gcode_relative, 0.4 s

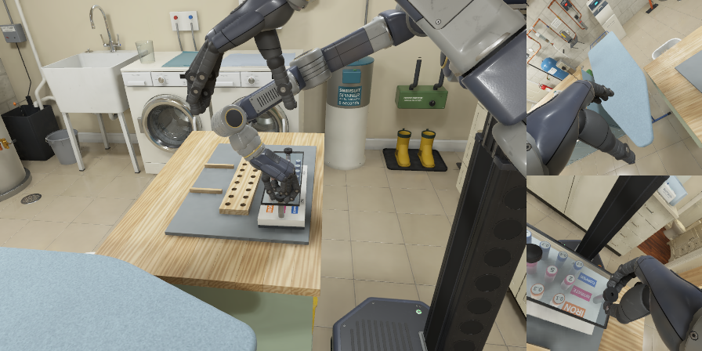R 415 46 111, -1 0 -100, -100 6 1, 21, tips 15 28 124, 24 65 125, 6 64 125, -10 40 63, -21 39 57. L 420 362 471, 0 0 -100, -100 0 0, 96, tips 15 12 123, 21 -106 124, 4 -106 125, -13 -107 122, -28 -104 102. Base. Camera 321 816 627, 15 -85 -50, -99 -15 -5

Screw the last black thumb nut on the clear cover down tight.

T1 G91 G1 X0.0 Y-1.5 Z-0.2 A-0.3 B-0.5 C-34.8 S5.6
T1 M100 (thumb) 0.6 5.1 -1.4
T1 M100 (index) -0.1 -2.2 -1.1
T1 M100 (middle) 0.1 -2.9 -1.3
T1 M100 (ring) 0.2 0.1 -4.2
T1 M100 (little) 0.6 0.1 -2.4
T2 G91 G1 X0.0 Y-0.1 Z0.0
